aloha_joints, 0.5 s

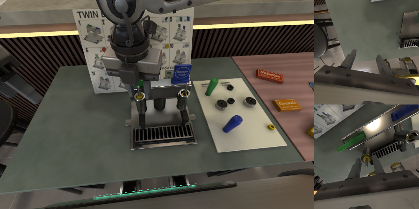R joints 109 13 -98 108 -73 81 -73, 338 17 164, 0 0 -100, -26 -96 0, 33. L joints 95 72 -73 128 -75 106 -142, 321 274 210, 0 0 -100, -34 -94 0, 59. Torso joints 331. Base. Head -6 55. Camera 112 -8 427, 57 -6 -82, -10 -99 0
[1.661, 1.250, -1.278, 2.229, -1.307, 1.849, -2.473, 0.54, 1.906, 0.223, -1.715, 1.879, -1.280, 1.411, -1.266, 0.30, 0.331, 0.000, 0.000, 0.000, -0.105, 0.961]

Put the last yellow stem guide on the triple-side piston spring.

[1.660, 1.250, -1.279, 2.230, -1.308, 1.848, -2.472, 0.54, 2.024, 0.374, -1.618, 1.943, -1.139, 1.531, -1.324, 0.30, 0.332, 0.000, 0.000, 0.000, -0.108, 0.960]
